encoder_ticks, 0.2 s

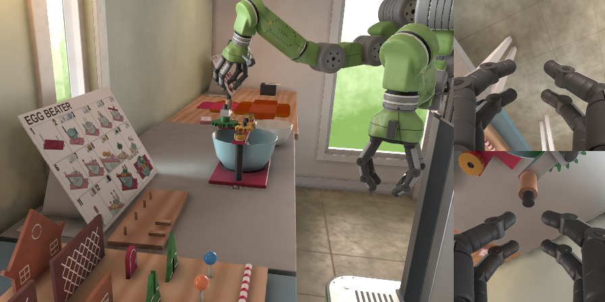R joints -27 40 30 53 98 146 94, 652 -10 1081, 30 -26 -92, 71 70 3, 26, tips 18 -21 147, 18 21 147, -18 21 147, -18 -21 146. L joints 66 -23 88 51 113 156 23, 244 555 984, 0 0 -100, -91 41 0, 29, tips 19 22 147, 18 -22 147, -18 -22 147, -18 22 146. Torso joints 746. Base. Camera 451 1303 1269, 14 -94 -31, -99 -16 3
1741,2498,2390,2654,3167,3705,3112,26,18,-21,147,18,21,147,-18,21,147,-18,-21,146,2795,1784,3046,2629,3336,3820,2312,29,19,22,147,18,-22,147,-18,-22,147,-18,22,146,746,0,0,2048

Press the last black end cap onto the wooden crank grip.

1742,2499,2364,2666,3190,3677,3138,24,18,-20,147,18,20,147,-18,20,147,-18,-20,146,2795,1782,3045,2631,3337,3820,2312,29,19,22,147,18,-21,147,-18,-21,146,-18,22,146,746,0,0,2048
